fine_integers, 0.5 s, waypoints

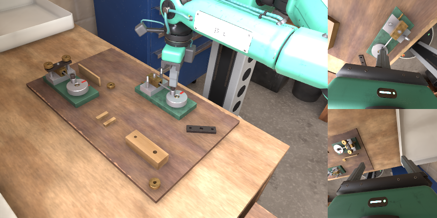R 572 -368 285, 0 0 -100, 0 -100 0, 110. L 414 134 94, 0 0 -100, -87 -50 0, 0. Camera 849 528 518, -53 -52 -67, -73 68 5
57229,-36808,28476,-31409,5,25,11000,41356,13414,9378,-27209,15689,-52,0

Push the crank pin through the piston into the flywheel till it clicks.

57292,-36755,28470,-31422,3,24,11000,41307,13429,7465,-27220,15692,16,43
